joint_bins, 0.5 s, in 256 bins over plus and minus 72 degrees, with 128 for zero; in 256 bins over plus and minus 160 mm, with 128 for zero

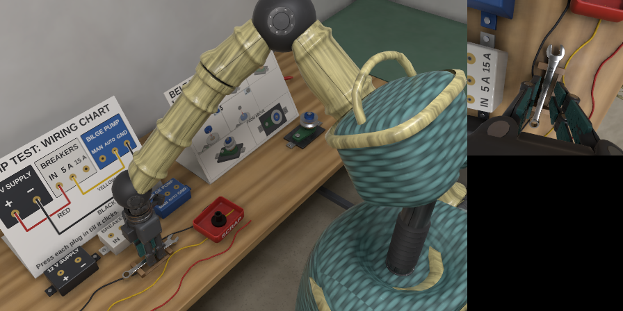R joints 136 -9 46 106 -39 -43 156, 578 202 888, 0 0 -100, -100 -9 0, 28. Torso joints 556. Base. Camera -140 439 1874, 59 -43 -69, -63 -78 -6

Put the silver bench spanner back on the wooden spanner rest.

140 135 138 135 134 118 130 159 127 128 128 128
